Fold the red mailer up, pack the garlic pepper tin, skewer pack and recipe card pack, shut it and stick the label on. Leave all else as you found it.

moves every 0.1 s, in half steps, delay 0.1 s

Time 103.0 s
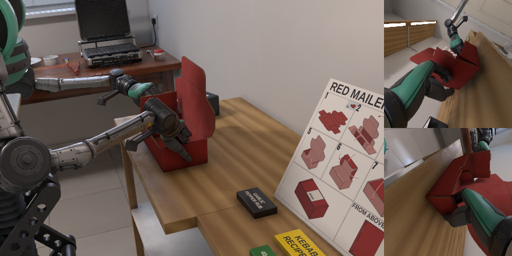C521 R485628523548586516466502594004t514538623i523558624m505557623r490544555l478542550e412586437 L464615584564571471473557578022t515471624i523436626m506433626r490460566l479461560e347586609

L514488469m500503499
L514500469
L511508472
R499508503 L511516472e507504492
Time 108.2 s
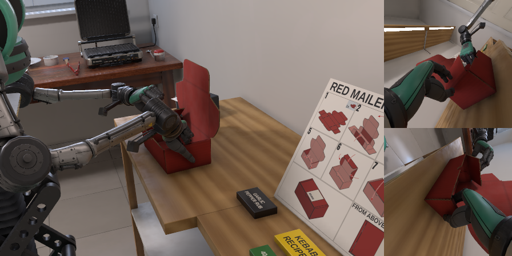C521 R487629521550586515466503594004t512535624i522554622m509554623r490544555l478542550e413585437 L467614574571556457476577560022t515471624i524433626m506435626r490460566l478461559e349591598

L504504494513500505500
L506506490521500508500
L506508488522500509500i499502499
L506512488525500510500
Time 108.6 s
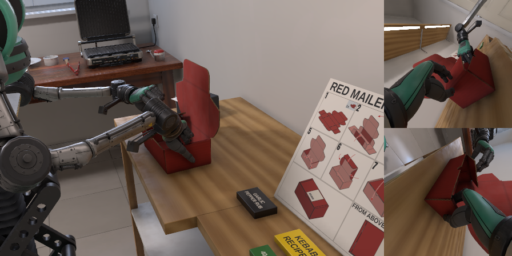C521 R487629521550586515466503594004t512535624i522554622m509554623r490544555l478542550e413585437 L467615572569563463473569567022t515471624i524434626m506435626r490460566l478461559e349590602

L506516488530500512500i499502499
L506520490533500513500i500502500
L505520491533500513500
L505520491533500513500
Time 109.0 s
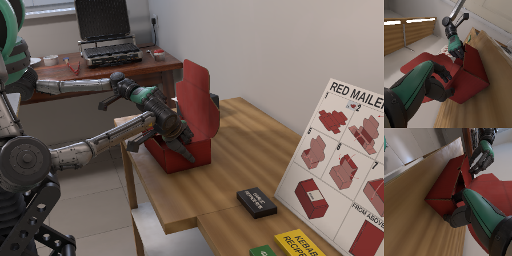C521 R487629521550586515466503594004t512535624i522554622m509554623r490544555l478542550e413585437 L468618571563574477468551580021t515471624i523435625m506435626r490460566l478461559e350586609

L505518491534500515500
L504518494534500515500i501503500
L502518495533500513500
L503518496533500513500
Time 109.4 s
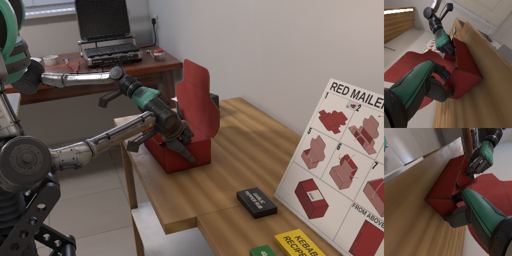C521 R487629521550586515466503594004t512535624i522554622m509554623r490544555l478542550e413585437 L468621570555583496464528589022t515472624i524434626m506435626r490460566l478461559e355583614

L503516496533500513500i500503499
Rm497487493 L504516498531500514500t500500501i500501499m500499500
L504516498530500512500t500501500i499501499
R497512499 L502512499522500509500
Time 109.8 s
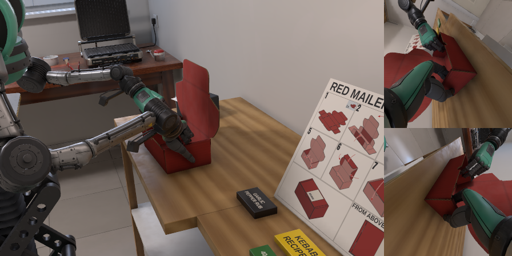C521 R487628521550586515466503594003t512535624i522554622m509554623r490544555l478542550e413586437 L468625570547587515463504593022t515472625i524435625m506434626r490460566l478461559e361584612

L502506499511500504500
Li500501500
hold
hold
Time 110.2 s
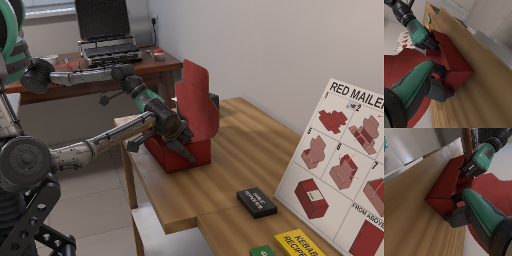C521 R487629521549586515466503594003t512535624i522554622m509554623r490544555l478542550e413585437 L468626570545587522463496593023t515473624i524434625m506434626r490460566l478461559e362584612

Lt500495500i500499500m500506500
hold
Lm500506499
Lt501495499i500503499
Lt502483494i499510497m499510495r500500498l501500498
Lt503471488i498515495m499515492r500500497
